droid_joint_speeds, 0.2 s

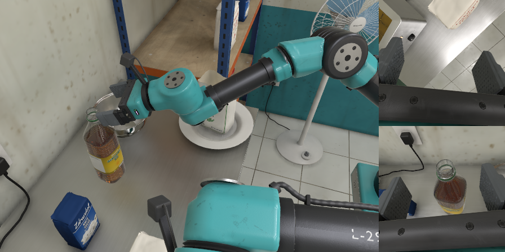R joints -24 53 68 -111 23 -80, 888 81 306, 94 13 -33, 14 -99 0, 94. L joints 6 16 77 -3 61 105, 627 452 339, 44 -22 -87, -84 -46 -30, 94. Camera 539 576 820, 20 -66 -72, -96 -27 -1

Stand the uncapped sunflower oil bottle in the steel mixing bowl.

[0.01, 0.06, -0.09, 0.05, -0.01, -0.06, 0.00, 0.00, 0.00, 0.00, 0.00, 0.00, 0.00, 0.00]
